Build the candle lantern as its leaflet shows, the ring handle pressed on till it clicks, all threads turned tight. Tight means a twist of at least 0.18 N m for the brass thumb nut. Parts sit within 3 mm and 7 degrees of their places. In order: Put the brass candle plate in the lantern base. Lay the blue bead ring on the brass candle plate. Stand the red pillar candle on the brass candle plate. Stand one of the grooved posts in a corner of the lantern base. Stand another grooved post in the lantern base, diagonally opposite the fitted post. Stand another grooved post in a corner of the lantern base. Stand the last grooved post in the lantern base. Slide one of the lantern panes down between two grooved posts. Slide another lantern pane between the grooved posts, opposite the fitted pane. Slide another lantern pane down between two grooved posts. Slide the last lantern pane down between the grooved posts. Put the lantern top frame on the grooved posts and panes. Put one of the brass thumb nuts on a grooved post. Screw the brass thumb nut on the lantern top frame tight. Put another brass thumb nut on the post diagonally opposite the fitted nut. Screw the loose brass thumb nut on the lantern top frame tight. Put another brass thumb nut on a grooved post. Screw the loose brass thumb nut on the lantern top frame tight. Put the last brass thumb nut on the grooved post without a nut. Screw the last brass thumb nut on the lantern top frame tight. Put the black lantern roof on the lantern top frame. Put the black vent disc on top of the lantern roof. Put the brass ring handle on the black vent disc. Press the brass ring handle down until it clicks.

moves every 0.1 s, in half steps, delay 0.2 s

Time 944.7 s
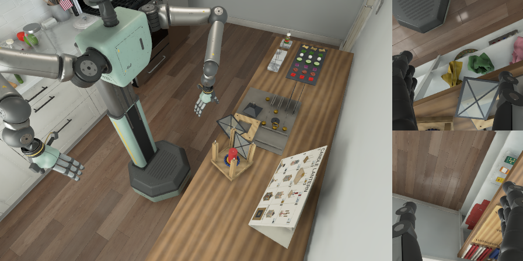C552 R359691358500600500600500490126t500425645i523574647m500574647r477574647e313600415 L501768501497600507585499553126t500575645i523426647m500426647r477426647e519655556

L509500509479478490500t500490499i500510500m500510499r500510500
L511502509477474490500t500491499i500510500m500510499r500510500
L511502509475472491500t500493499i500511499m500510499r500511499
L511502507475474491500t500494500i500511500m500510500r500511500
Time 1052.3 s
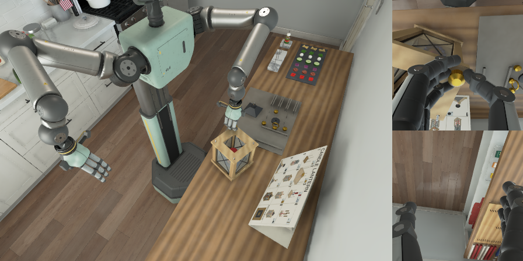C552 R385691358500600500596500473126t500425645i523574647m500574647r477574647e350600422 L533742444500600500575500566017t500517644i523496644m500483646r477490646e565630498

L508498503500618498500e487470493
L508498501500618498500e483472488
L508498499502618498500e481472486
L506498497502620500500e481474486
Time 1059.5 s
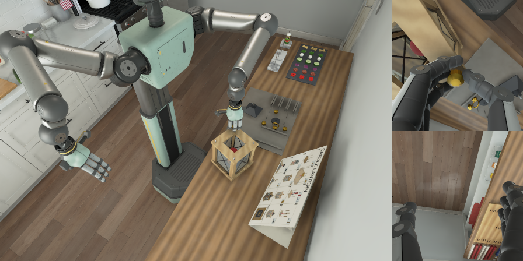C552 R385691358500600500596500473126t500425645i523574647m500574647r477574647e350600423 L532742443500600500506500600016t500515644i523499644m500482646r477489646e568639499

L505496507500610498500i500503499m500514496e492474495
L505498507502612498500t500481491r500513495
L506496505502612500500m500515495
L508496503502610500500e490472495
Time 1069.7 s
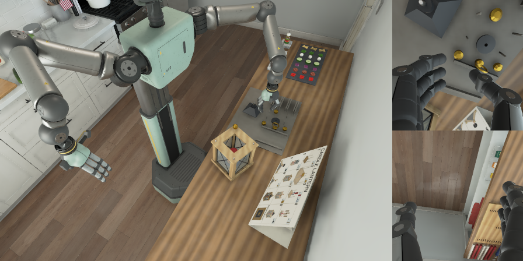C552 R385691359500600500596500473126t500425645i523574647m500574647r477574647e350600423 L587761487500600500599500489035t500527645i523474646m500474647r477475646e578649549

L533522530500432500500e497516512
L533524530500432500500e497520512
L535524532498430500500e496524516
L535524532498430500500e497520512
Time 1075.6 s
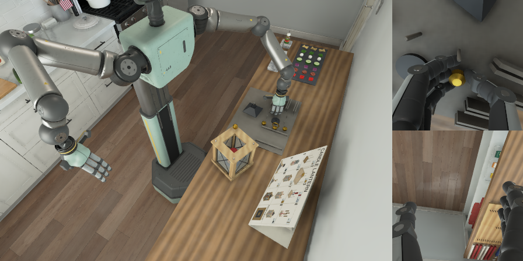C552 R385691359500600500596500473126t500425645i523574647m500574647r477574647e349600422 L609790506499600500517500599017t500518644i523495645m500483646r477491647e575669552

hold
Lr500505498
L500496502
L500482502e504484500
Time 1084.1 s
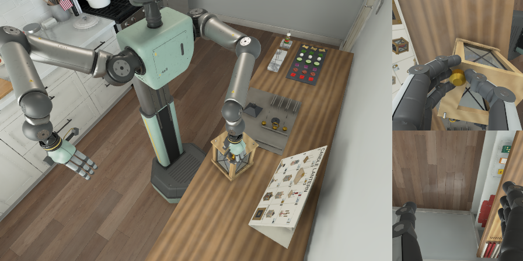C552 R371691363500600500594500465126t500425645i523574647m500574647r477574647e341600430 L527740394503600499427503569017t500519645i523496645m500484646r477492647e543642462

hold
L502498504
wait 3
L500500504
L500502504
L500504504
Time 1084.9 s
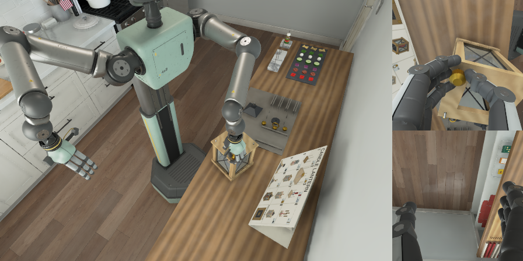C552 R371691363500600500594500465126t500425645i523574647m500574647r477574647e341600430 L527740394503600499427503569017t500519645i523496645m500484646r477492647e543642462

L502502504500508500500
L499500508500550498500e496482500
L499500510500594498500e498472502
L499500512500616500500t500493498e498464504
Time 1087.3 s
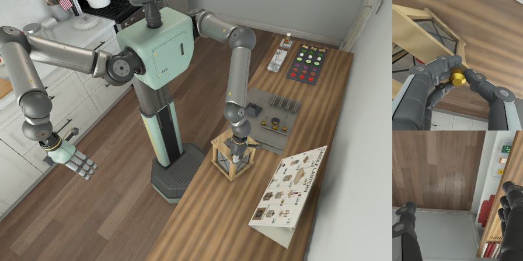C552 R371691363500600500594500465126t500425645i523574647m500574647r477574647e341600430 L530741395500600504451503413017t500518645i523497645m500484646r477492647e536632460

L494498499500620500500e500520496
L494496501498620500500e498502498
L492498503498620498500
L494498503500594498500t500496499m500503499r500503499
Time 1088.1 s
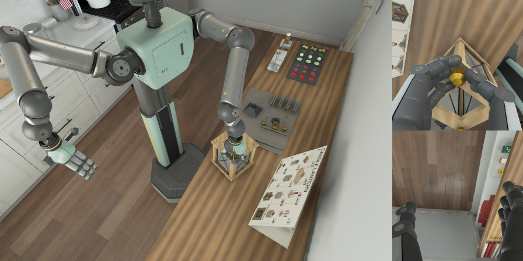C552 R371691363500600500594500465126t500425645i523574647m500574647r477574647e341600430 L528741394504600501404504527018t500519645i523497645m500483646r477492647e535630459

Lt500501500i500498500r500498500
Lt500505499i500494500m500495500r500494500
Lt500507499i500489501m500495500r500488500
Li500486501m500496500r500485499
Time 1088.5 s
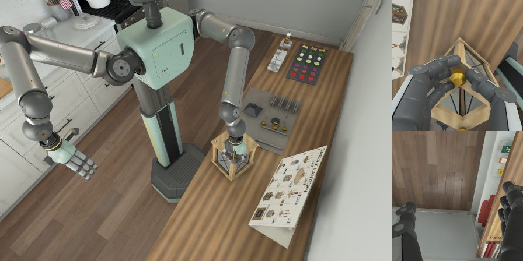C552 R371691363500600500594500465126t500425645i523574647m500574647r477574647e341600430 L528741394503600501404503528021t500521645i523495645m500482646r477491646e535630459

Lt500502500m500499500r500491500
Lt500499500i500493501m500501500r500497500
L500498504500496500500t500497501
L500498504500478500500t500497500
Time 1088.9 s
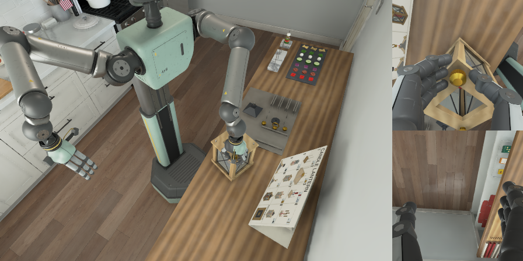C552 R371691363500600500594500465126t500425645i523574647m500574647r477574647e341600430 L528741394503600501404503528030t500526644i523481646m500478646r477478646e535630459

L504498502500438500500i500499500
L508498503498402500500t500498500
L508498505498386500500
L507498507498382502500
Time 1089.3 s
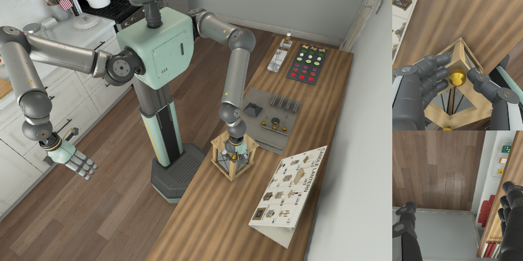C552 R371691363500600500594500465126t500425645i523574647m500574647r477574647e341600430 L528741394503600502400503497027t500524645i523480646m500479646r477479646e536632459

L507498507498382502500
L505498509498382502500
L503498510498384502500
L501498510498384500500
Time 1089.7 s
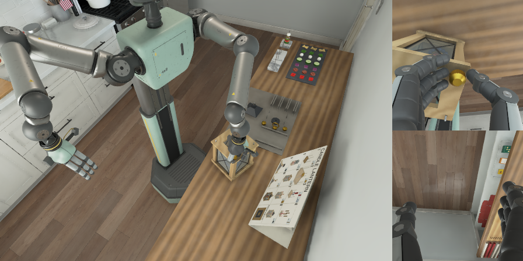C552 R371691363500600500594500465126t500425645i523574647m500574647r477574647e341600430 L530741395500600502448502415026t500522645i523479646m500479646r477479646e542641462

L501498510498386500500
L499498512498388500500e509514509
L499498512498390498500e506502505
L497498510500388498500e502492500
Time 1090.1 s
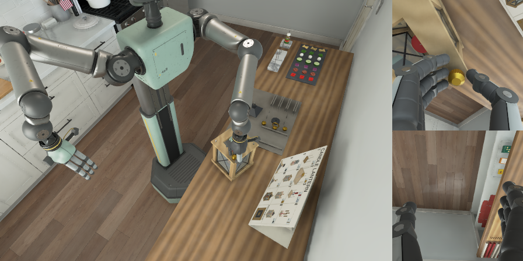C552 R371691363500600500594500465126t500425645i523574647m500574647r477574647e341600430 L530741396499600500529501404026t500522645i523479646m500479646r477479646e546646464

L495498510500390500500e500492500
L495498508500390500500e496490498
L493498507500388500500e498496498
L493498505500386500500e494500495
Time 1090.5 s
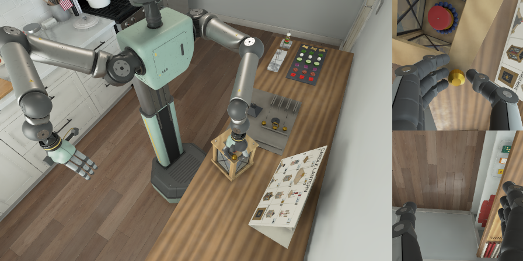C552 R371691363500600500594500465126t500425645i523574647m500574647r477574647e341600430 L530741397500600500585500447026t500522645i523479646m500479646r477479646e547645465

L493500505500390502500e498500498
L492498503498390500500e492496495
L494498501500386500500e491496493
L492498499500384500500e493500493
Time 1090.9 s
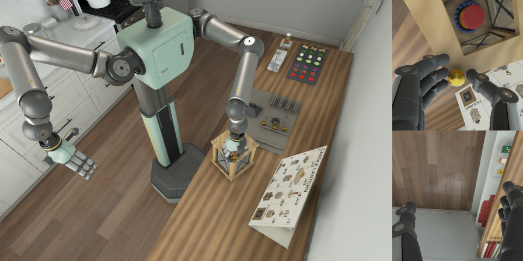C552 R371691363500600500594500465126t500425645i523574647m500574647r477574647e341600430 L528741398500600500592500538026t500522645i523479646m500479646r477479646e547643465

L494498497500384500500e493498493
L494500499500382500500e487500491
L496498496498384500500t500496500i500504500m500504500r500503500e491498493
L498498496498384502500m500505500r500504500e489502493
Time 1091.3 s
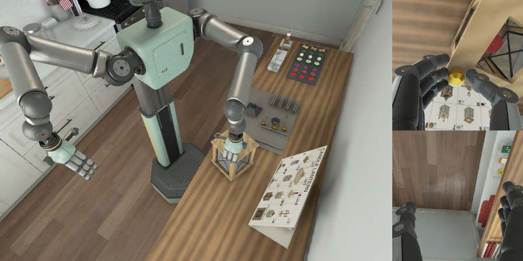C552 R371691363500600500594500465126t500425645i523574647m500574647r477574647e341600430 L527741397500600500541500591026t500522645i523479646m500479646r477479646e545643464

L500498496498382502500t500495500i500504500r500504500
L502498496500382500500t500495500i500505500m500499500r500504500e495512493
L502498500500418500500t500501500m500499500r500504500
L502496502500462500500i500505500r500504500
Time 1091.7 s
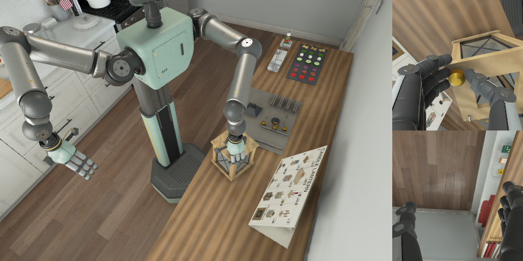C552 R371691363500600500594500465126t500425645i523574647m500574647r477574647e341600430 L526741395500600500458500591019t500519645i523483646m500482647r477482646e544644463

Li500505500r500504500
Li500505500r500504500
Li500505500r500504500
L500498504500504500500i500505500r500505500
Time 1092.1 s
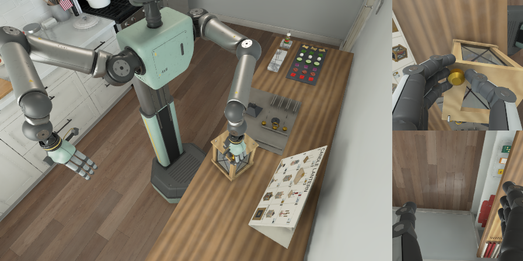C552 R371691363500600500594500465126t500425645i523574647m500574647r477574647e341600430 L527741395500600500435500576022t500520645i523489647m500480647r477487646e544645463

L500498504500508500500i500505500r500505500
L500498504498512500500t500499500i500500499m500501500r500501500
L498498504498514500500t500496499i500500499m500503499r500501499
L497498506500544500500t500495498i500500499e490482495
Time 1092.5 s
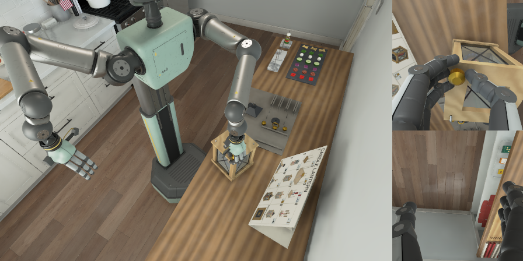C552 R371691363500600500594500465126t500425645i523574647m500574647r477574647e341600430 L527741395500600500438500578022t500520645i523494647m500480647r477490647e544645463

L497498508500584500500m500503499r500502499
L499498510500608500500t500495499i500501500m500503499r500502499
L501498510500618500500t500495499i500502500m500504499e492466499
L501498510500618500500t500494498i500502499m500505499r500503499e486462497
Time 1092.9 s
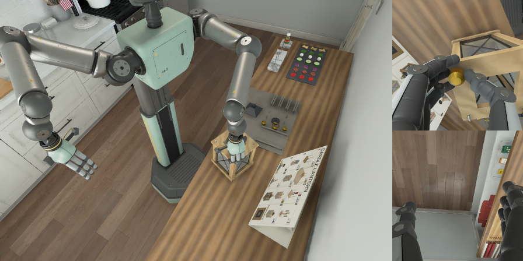C552 R371691363500600500594500465126t500425645i523574647m500574647r477574647e341600430 L527741396500600500477500597019t500518644i523494646m500481647r477490646e544642463

L503498508500620498500t500493498i500502499
L505498509500618500500t500492497i500502499m500506498r500504498
L507496507500616500500
L508496505500616500500t500491497i500502500m500507498r500504499e477466493
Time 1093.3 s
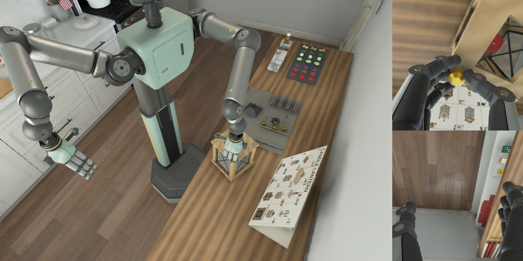C552 R371691363500600500594500465126t500425645i523574647m500574647r477574647e341600430 L527741397500600500569500573018t500517644i523496645m500482647r477491646e541633463

L508496503500616498500
L508496503498616498500e483482494
L506498501500614500500e494498497
L506498499500612500500e496506496
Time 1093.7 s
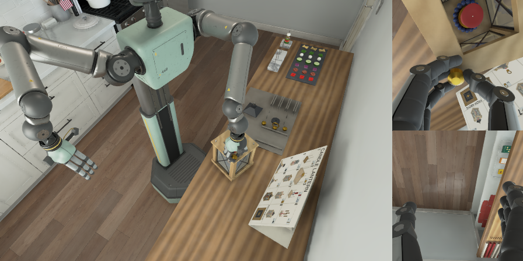C552 R371691363500600500594500465126t500425645i523574647m500574647r477574647e341600430 L529741398500600500600500494018t500517644i523498645m500481647r477491646e537626462

L506498499500612500500e496506496
L504498498500610498500i500501500m500509498r500505498e498512496
L504498496500610498500e496510496
L502498496500614500500e496508496
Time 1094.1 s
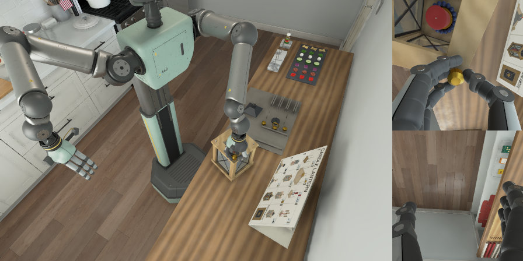C552 R371691363500600500594500465126t500425645i523574647m500574647r477574647e341600430 L530741397499600500571501429017t500516644i523498645m500481647r477491646e537627462

L500498496500614500500e496510496
L500498496498612500500e496508496
L498498496498612500500e496508496
L498498496498614498500e497514494
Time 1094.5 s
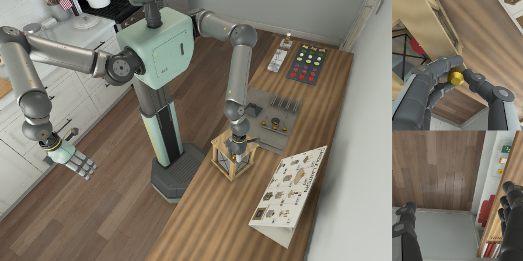C552 R371691363500600500594500465126t500425645i523574647m500574647r477574647e341600430 L530741395499600501496501400017t500516644i523499645m500481647r477491646e537629461

L496498498500616498500e498514496
L496498498500618500500e500516496
L494498499500618500500e500512498
L494498501498618500500e494498497
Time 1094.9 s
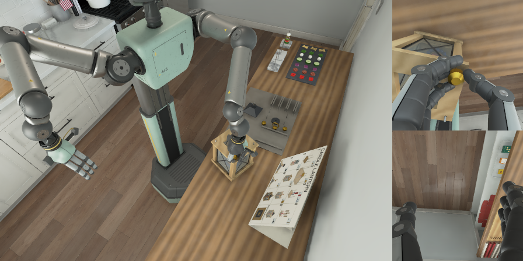C552 R371691363500600500594500465126t500425645i523574647m500574647r477574647e341600430 L529741394500600501422500437017t500516644i523499645m500482647r477491646e537631461

L494498503498616500500
L494498503500606500500t500494498m500506498r500503499
L496498504500566500500t500498500m500501500r500501500
L498498502500528500500t500501500m500499500r500499500
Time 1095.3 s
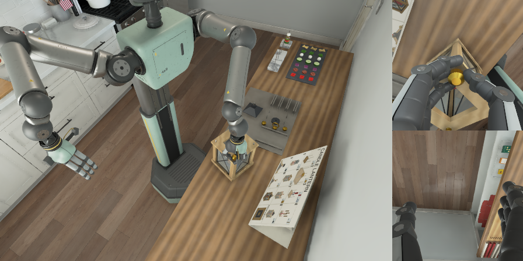C552 R371691363500600500594500465126t500425645i523574647m500574647r477574647e341600430 L528741394500600500404500526017t500517644i523499645m500482647r477492646e535628460

Li500499500m500499500r500499500
Li500498500m500499500r500499500
Lt500501500m500498500r500498500
Lt500503499i500495500m500496500r500495500
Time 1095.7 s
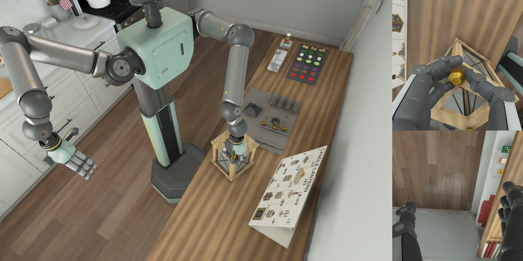C552 R371691363500600500594500465126t500425645i523574647m500574647r477574647e341600430 L528741394500600501408500538020t500519645i523498645m500481647r477491646e534627460

Lt500507500i500489501m500495500r500488500
Lt500507500i500486502m500497500r500486500
Lt500504500i500486501m500500499r500487499
Lt500501500i500490501m500502499r500496500
L499498506498496500500t500498500m500503499r500501500
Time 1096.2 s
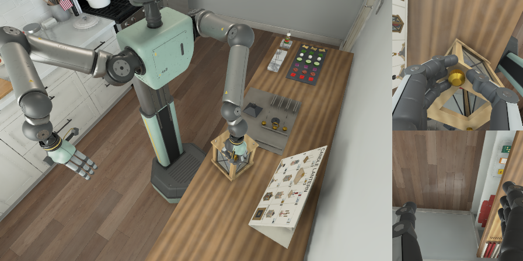C552 R371691363500600500594500465126t500425645i523574647m500574647r477574647e341600430 L527741394500600500408500538029t500523645i523489646m500476647r477482646e534627460

L501498506498488500500m500502500
L504498504500450500500
L504498502500408500500e524542503
L506500503500384502500
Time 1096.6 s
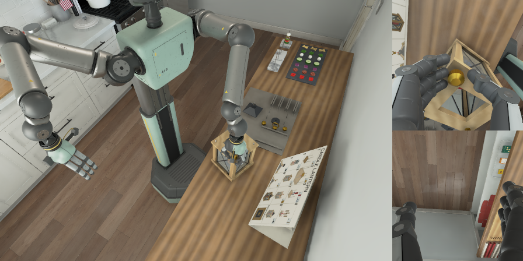C552 R371691363500600500594500465126t500425645i523574647m500574647r477574647e341600430 L527741394500600500406500534027t500524645i523480646m500479646r477478646e535627460

L505500507500380502500
L505498507500384500500
L505498507500386500500
L503498508500384500500
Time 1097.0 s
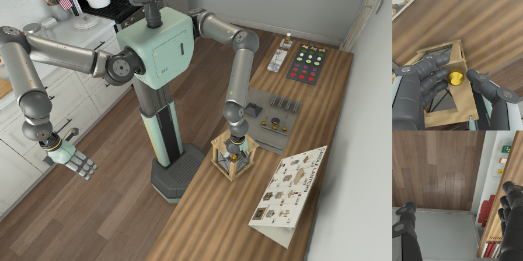C552 R371691363500600500594500465126t500425645i523574647m500574647r477574647e341600430 L528741394499600500409499459026t500523645i523479646m500479647r477479646e540635462

L505498509500382500500
L505498509500382500500
L503500510500380500500
L501498510500382500500e508514503
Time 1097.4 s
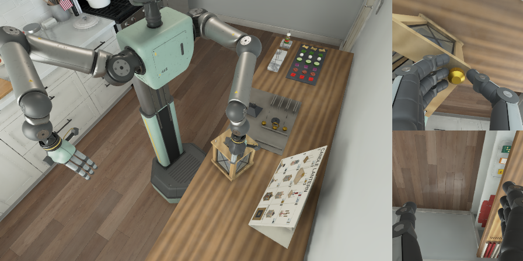C552 R371691363500600500594500465126t500425645i523574647m500574647r477574647e341600430 L530741395500600500483500402026t500523645i523479646m500479647r477479646e545644463

L501498510500386500500e502498500
L497498510500386500500e504498500
L495498512500386500500e502502500
L493498509500386500500e502498500
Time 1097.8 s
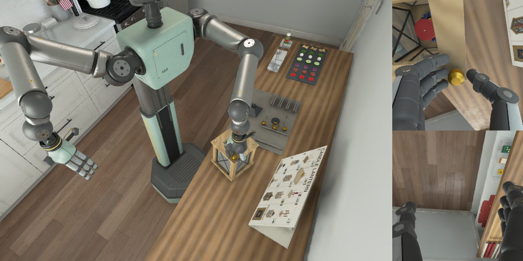C552 R371691363500600500594500465126t500425645i523574647m500574647r477574647e341600430 L530741396500600500556500417026t500523645i523479646m500479647r477479646e546645464

L493498505498386500500e496496498
L493500505500386502500e498500498
L494498503500386502500e492500495
L494500503500384500500e494496495
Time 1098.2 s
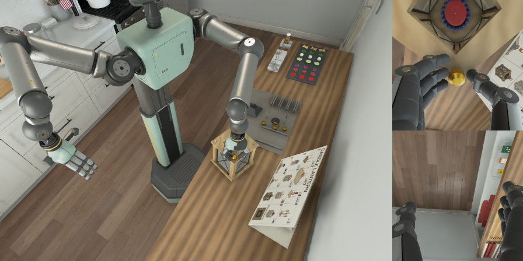C552 R371691363500600500594500465126t500425645i523574647m500574647r477574647e341600430 L529741398500600500599500487026t500523645i523479646m500479647r477479646e547645465

L492496501500388500500e491492493
L492496499500386500500e493496493
L494498497498384500500e491500493
L496500496500380500500t500498500i500502500m500503500r500502500e489500491
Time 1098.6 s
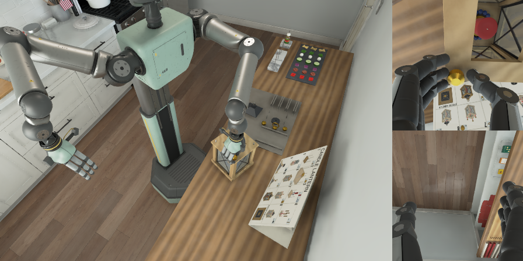C552 R371691363500600500594500465126t500425645i523574647m500574647r477574647e341600430 L527741397500600500569500573026t500523645i523479646m500479647r477479646e546644464

L498498496500382502500t500496500i500505500m500505500r500504500e491502493
L498498496500382500500t500496500m500505500e493500493
L500498496500380500500t500496500i500505500m500501500r500504500
L502498498500396500500t500496500i500505500r500504500
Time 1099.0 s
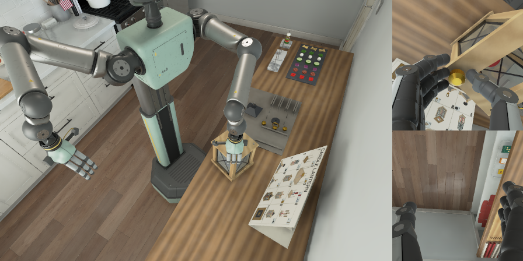C552 R371691363500600500594500465126t500425645i523574647m500574647r477574647e341601430 L526741396500600500498500600023t500522645i523481647m500481647r477480646e544644463

L502500502500442500500t500495500i500505500r500504500
Li500505500r500504500
Lt500501500i500505500r500504500
Li500505500r500504501
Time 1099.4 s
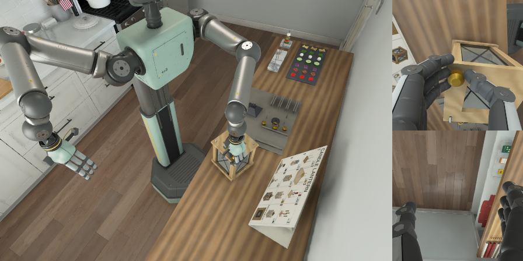C552 R371691363500600500594500465126t500425645i523574647m500574647r477574647e341600430 L527741395500600500435499576019t500518645i523487647m500481647r477485646e544647463

L500498504498502500500i500505500r500499500e498490498
L500498504498506500500i500505500e498486498
L500498504500510500500t500495499i500501499m500503499r500502499e492488495
L500498504500512500500t500492497i500501498m500505498r500505498e492492495
